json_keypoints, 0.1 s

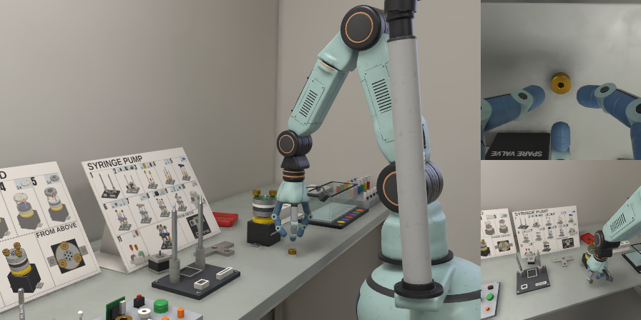R 295 -47 958, 0 0 -100, 50 87 0, 32, tips 0 -24 146, 21 12 147, -21 12 146. Base. Camera -259 1156 1340, 51 -85 -13, -86 -52 1
{"arm": {"points": [294.6, -46.6, 1078.4, 281.5, -69.7, 958.4, 307.6, -24.3, 958.3], "thumb": [0.0, -24.2, 146.3], "index": [20.6, 12.3, 146.7], "middle": [-21.1, 11.9, 146.1]}, "base": [0.0, 0.0, 0.000]}

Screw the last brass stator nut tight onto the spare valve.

{"arm": {"points": [293.9, -47.0, 1078.8, 280.9, -70.1, 958.9, 306.8, -24.7, 958.8], "thumb": [0.0, -24.3, 146.3], "index": [20.7, 12.5, 146.6], "middle": [-21.2, 11.9, 146.0]}, "base": [-0.2, 0.1, 0.000]}
